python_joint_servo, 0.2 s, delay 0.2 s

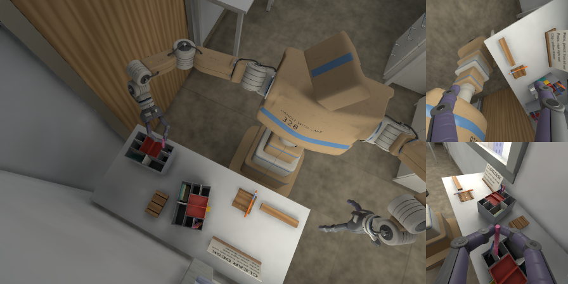R joints 133 86 -120 66 -79 48 110, 387 -523 299, 50 63 -59, 83 -55 12, 3, tips 0 -9 145, 0 11 146. L joints 136 31 -110 91 -84 51 -56, 370 211 384, -9 -27 -96, 90 -43 3, 126, tips 0 75 146, 0 -74 147. Torso joints 532. Base. Camera 592 -175 1316, -27 -14 -95, -45 89 0
right.servo_j([2.314, 1.495, -2.101, 1.158, -1.375, 0.844, 1.921])
right.gripper.move(0.003)
right.move_thumb(0.000, -0.009, 0.145)
right.move_index(0.000, 0.011, 0.146)
left.servo_j([2.380, 0.545, -1.915, 1.584, -1.464, 0.892, -0.978])
left.gripper.move(0.126)
left.move_thumb(0.000, 0.075, 0.146)
left.move_index(0.000, -0.074, 0.147)
torso.move(0.532)
base.move(0.000, 0.000, 0.000)

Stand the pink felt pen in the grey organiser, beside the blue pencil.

right.servo_j([2.168, 1.625, -2.172, 1.169, -1.054, 0.996, 2.131])
right.gripper.move(0.000)
right.move_thumb(0.000, 0.009, 0.135)
right.move_index(0.000, -0.018, 0.129)
left.servo_j([2.379, 0.545, -1.918, 1.581, -1.464, 0.892, -0.983])
